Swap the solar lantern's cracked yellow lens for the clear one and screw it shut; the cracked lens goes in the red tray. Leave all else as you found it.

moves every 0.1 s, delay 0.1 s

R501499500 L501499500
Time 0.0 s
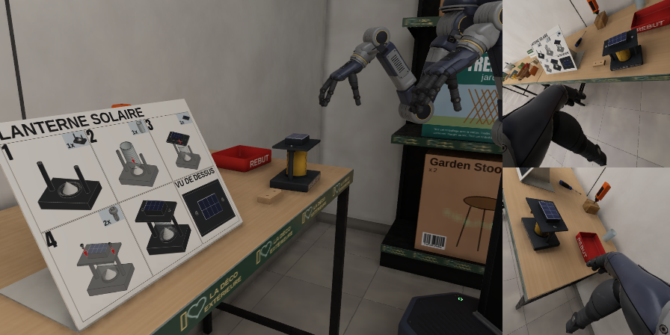C515 R576534583500600500402500483096t515488623i521606624m504606625r487607622l472604602e647542603 L612527492500600500598500517096t515512623i521394624m504394625r487393622l472396602e671544500

R501497500 L501497500
R501492500e500492500 L501492500e500492500
R501485500e501484500 L501485500e502485500
R502478500e500479500 L502479501e500479500
R502474501e496478499 L502474501e495478499
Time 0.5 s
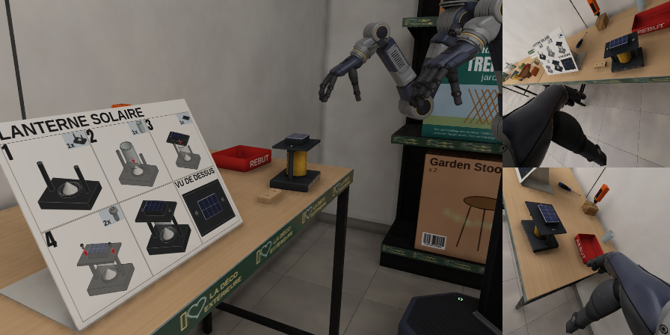C515 R576529583500600500402500483096t515488623i521606624m504606625r487607622l472604602e647539603 L611522492500600500598500517096t515512623i521394624m504394625r487393622l472396602e670540500

R501474501e496477499 L501474500e496477499
R500476500e498477500 L501476500e498478500
R501477500e499478500 L501477500e500478500
R501477500e500478500 L501477500e500478500
R502477500e499478500 L501477500e500478500
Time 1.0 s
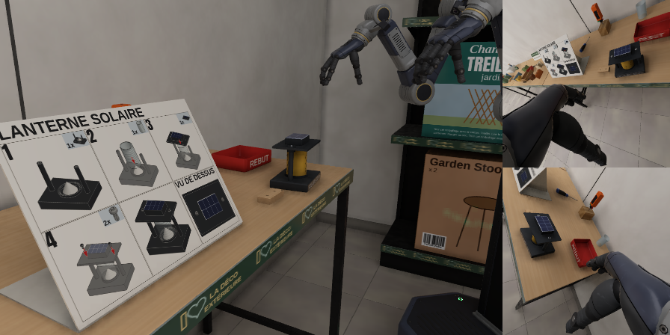C515 R576516583500600500402500483096t515488623i521606624m504606625r487607622l472604602e646526603 L611509492500600500598500517096t515512623i521394624m504394625r487393622l472396602e669528499

R501478500e500478500 L501477501e500478500
R501478501e500478500 L501477501e500478500
R501481501e502479500 L501481500e503479501
R501487500e504484501 L502487500e506485501
R501494500e503492501 Le504493501
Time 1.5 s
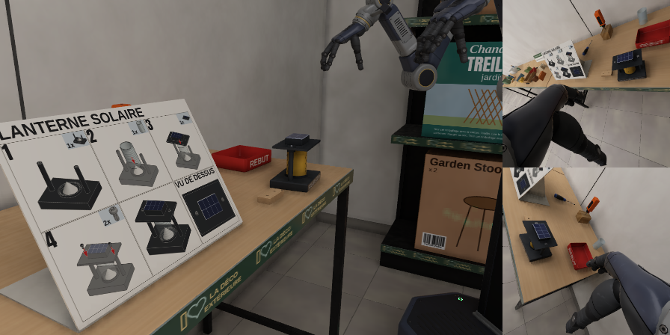C515 R576505583500600500402500483096t515488623i521606624m504606625r487607622l472604602e647514603 L611498492500600500598500517096t515512623i521394624m504394625r487393622l472396602e669516500

hold
hold
R501499500
hold
hold
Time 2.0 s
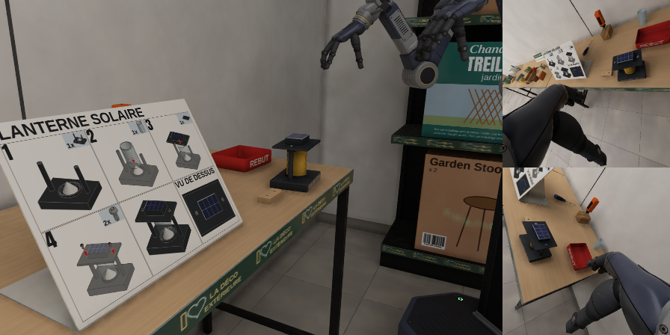C515 R576504583500600500402500483096t515488623i521606624m504606625r487607622l472604602e647512603 L612497492500600500598500517096t515512623i521394624m504394625r487393622l472396602e671514500

B501502498
L501499500 B502507494
B503512490
B504516486
B506521483
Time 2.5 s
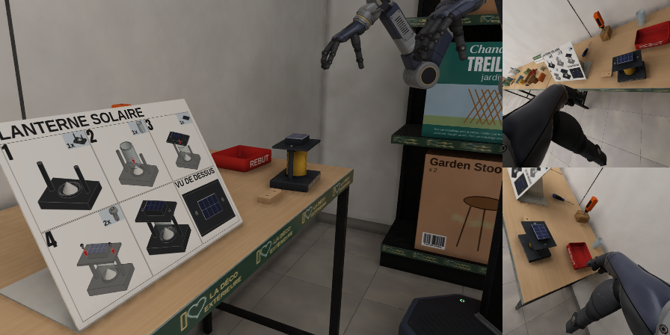C515 R576504583500600500401500485096t515488623i521606624m504606625r487607622l472604602e648512601 L610497491500600500599500515096t515512623i521394624m504394625r487393622l472396602e669514498

B507526479
B509530475
B510533471
R501499499 B511537467
B513542464
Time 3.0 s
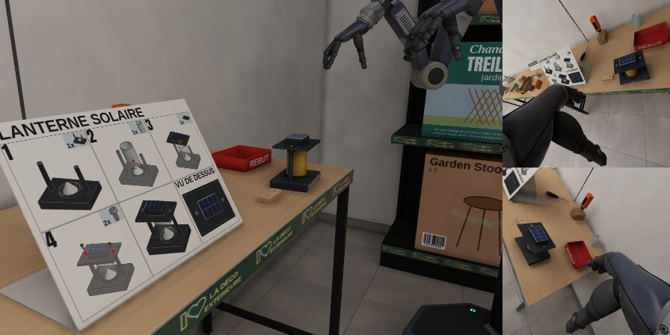C515 R577504578500600500400500494096t515488623i521606624m504606625r487607622l472604602e650512591 L602497483500600500600500506096t515512623i521394624m504394625r487393622l472396602e662514486

B514546461
B515549458
B516552455
B517555453
B518557450
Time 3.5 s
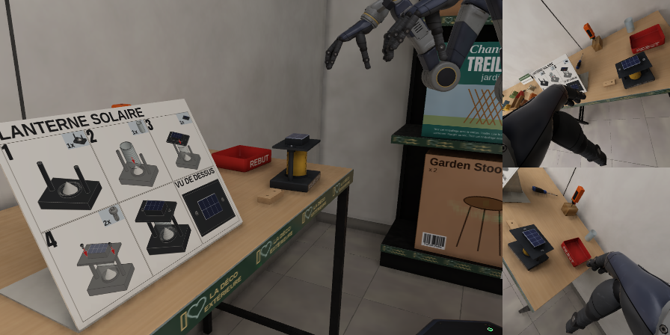C515 R577504571500600500400500510096t515488623i521606624m504606625r487607622l472604602e651512573 L587497473500600500600500490096t515512623i521394624m504394625r487393622l472396602e647514467

B519560448
B520562446
B521564445
B521566444
B521567442
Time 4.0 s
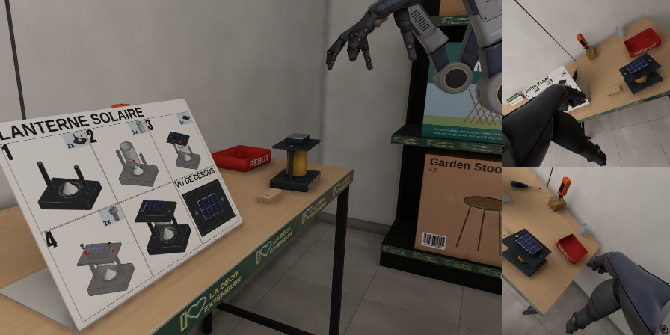C515 R575504562500600500404500530096t515488623i521606624m504606625r487607622l472604602e649512550 L565497464500600500596500470096t515512623i521394624m504394625r487393622l472396602e624514447

B522568441
B523569441
B523569441
B522568440
B522568441
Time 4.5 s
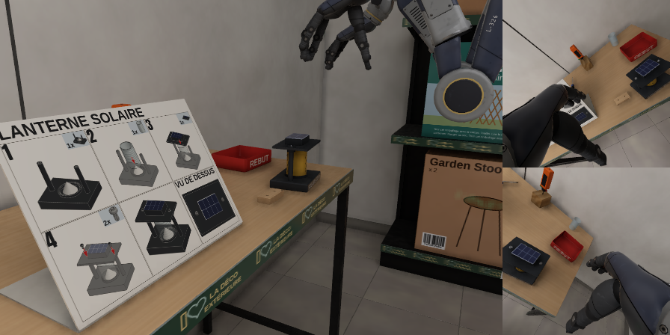C515 R571504552500600500414500550096t515488623i521606624m504606625r487607622l472604602e640512524 L540497459500600500587500450096t515512623i521394624m504394625r487393622l472396602e593514429

B522568442
L502499500 B522567442
B521565443
B520564445
B520562447
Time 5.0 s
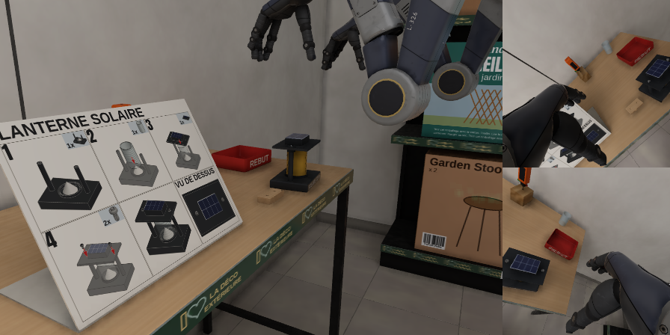C515 R565504544500600500427500568096t515488623i521606624m504606625r487607622l472604602e627512502 L515497460500600500573500432096t515512623i521394624m504394625r487393622l472396602e560514419

B519560448
B518557450
B517555453
B516552456
B515548458
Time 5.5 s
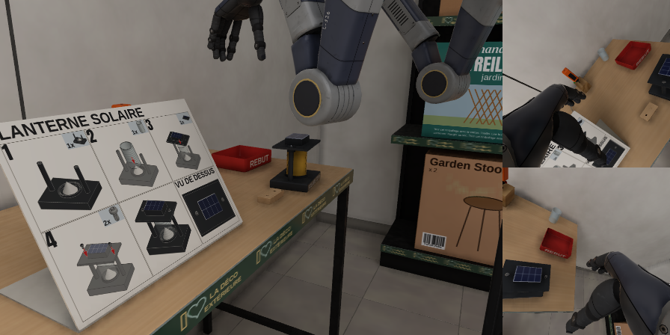C515 R559504538500600500441500581096t515488623i521606624m504606625r487607622l472604602e611512484 L493497466500600500559500419096t515512623i521394624m504394625r487393622l472396602e530514417

B514545461
B513541465
B511537468
B510533471
B508530475
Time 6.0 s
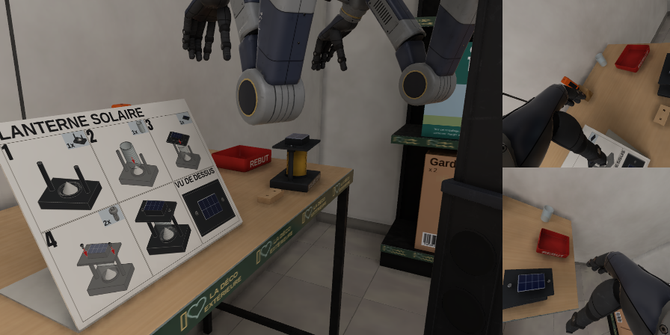C515 R554504535500600500452500588096t515488623i521606624m504606625r487607622l472604602e598512474 L479497472500600500548500412096t515512623i521394624m504394625r487393622l472396602e507514419

B507525479
B506520483
B504515486
B503511490
B502507495
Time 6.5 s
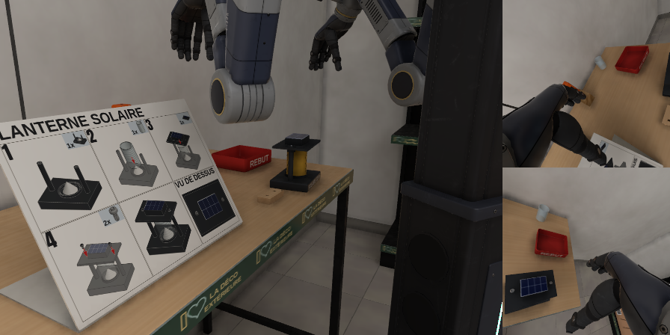C515 R551504533500600500459500591096t515488623i521606624m504606625r487607622l472604602e590512469 L472497476500600500542500409096t515512623i521394624m504394625r487393622l472396602e496514421

hold
hold
hold
R509500499 L495501505500498500500t500494501i500506501m500507500r500507500l500505503
R517500499 L486504512500496500500t500489501i500512501m500512500r500512500l500509505
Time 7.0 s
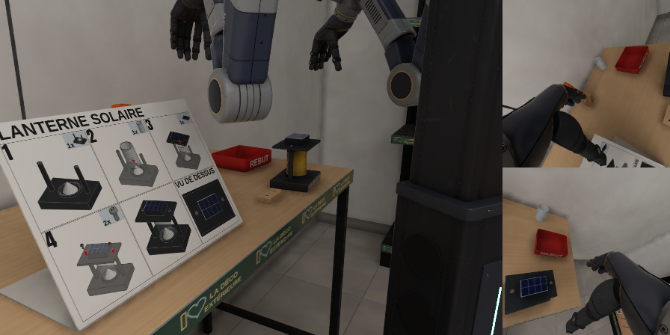C515 R551504533500600500459500591096t515488623i521606624m504606625r487607622l472604602e589512469 L472497477500600500541500409096t515512623i521395624m504394625r487393622l472396602e494514421

R530499499 L474507521500494500500t500488501i500514501m500512500r500512500l501509504
R542499499 L466509528500491500500t500488500i500511500m500512500r500512500l501510504
R549500498 L462510532501490500500t500492501i500503500m500502500r500506500l500505502
R551500498 L461510534501489501500t500498500i500501500m500502500r500502500l500503501
R550500498 L460510534501489501500t500493500i500503500m500502500r500502500
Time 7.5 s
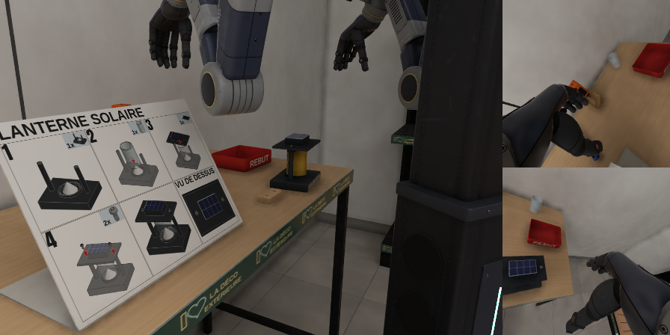C515 R571504533500600500459500591096t515488623i521606624m504606625r487607622l472604602e593514466 L455502491501600499554499416070t515495625i521411626m504409625r488411622l472409609e491511427

R546499498 L459510534501489501500t501482499i500510500m500506500
R534499498 L459511534501489501500t500498500i500501500m500501500
R522499498 L459511534501489501500t500506500m500501500
R510500499 L459510534501489501500t499510500
R503500499 L459510534501490501500
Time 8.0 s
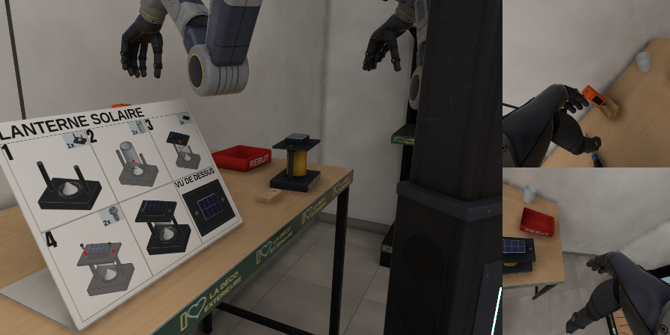C515 R590504532500600500459500591096t515488623i521606624m504606625r487607622l472604602e598514465 L434508511501600499570499428063t515491625i521413626m504412625r488412622l472410609e484504437

L459510534501490501500
L460511533501489501500
L463515531502489501500
L467520528502491501500
L481521516501495501500
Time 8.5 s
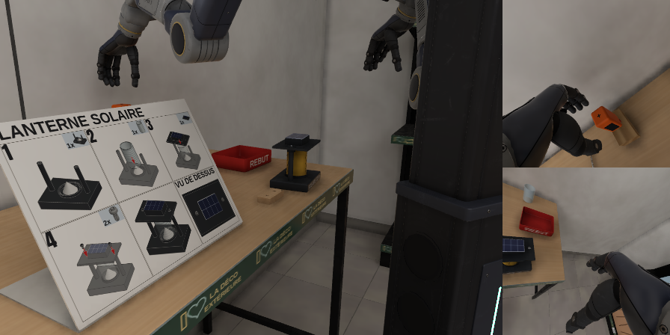C515 R590504532500600500459500591096t515488623i521606624m504606625r487607622l472604602e598514465 L413516530501600500582499443066t515494625i521413626m504413625r488412622l472410609e475490450

L494518505
L500511499
hold
hold
hold
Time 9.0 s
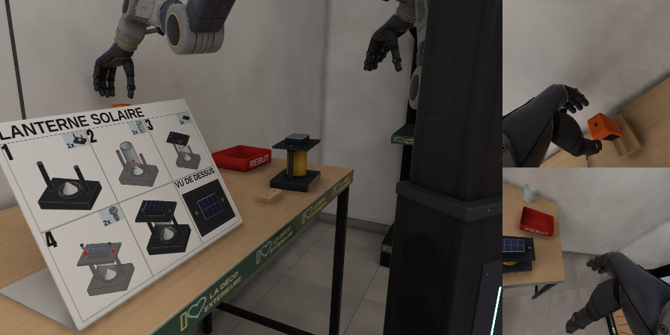C515 R590504532500600500459500591096t515488623i521606624m504606625r487607622l472604602e598514465 L409522533500600500584500445066t515494625i521413626m504413625r488412622l472410609e472486452

hold
hold
hold
R501499498 L501498498
hold
hold
